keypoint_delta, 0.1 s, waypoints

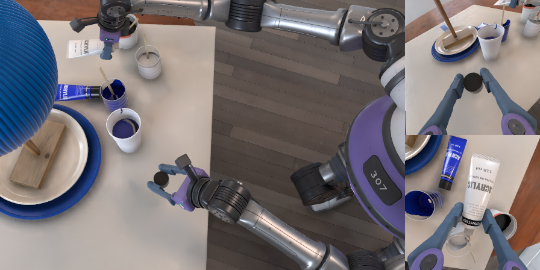R -247 1132 753, -25 97 4, -2 -4 100, 37. L -93 1115 382, -72 55 42, 51 1 86, 32. Camera 1268, 0 92 40, 100 0 0

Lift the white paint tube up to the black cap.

R538419468490483459513511446 L525465495505484516505480540
